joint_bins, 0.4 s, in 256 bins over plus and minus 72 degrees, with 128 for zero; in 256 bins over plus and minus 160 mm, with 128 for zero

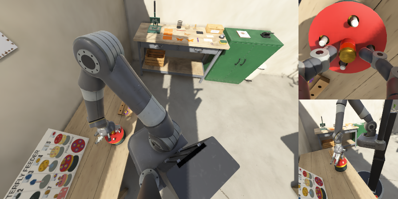R joints -21 34 26 134 -51 23 -2, 323 264 140, 0 0 -100, 12 99 0, 35, tips 0 -31 175, 30 123 159, 0 28 178, -30 120 161. Torso joints 868. Base. Camera -1 121 943, 46 -28 -85, -52 -85 0

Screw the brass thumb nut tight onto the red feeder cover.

142 133 143 128 108 136 56 59 128 128 128 128 128 128 128 128 128 128 127 129 128 128 128 128
